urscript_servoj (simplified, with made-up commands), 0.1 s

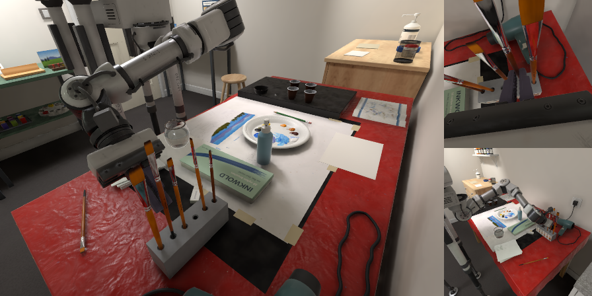R joints -2 109 102 106 125 86 72, 731 -377 146, 78 -3 -63, -3 -100 1, 7. Torso joints 526. Base. Camera 975 -490 417, -55 62 -56, 77 64 -4
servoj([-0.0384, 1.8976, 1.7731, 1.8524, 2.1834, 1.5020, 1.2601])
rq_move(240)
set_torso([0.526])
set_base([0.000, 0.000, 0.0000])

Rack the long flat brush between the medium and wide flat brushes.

servoj([-0.0319, 1.8504, 1.7969, 1.8535, 2.2331, 1.5056, 1.2409])
rq_move(255)
set_torso([0.528])
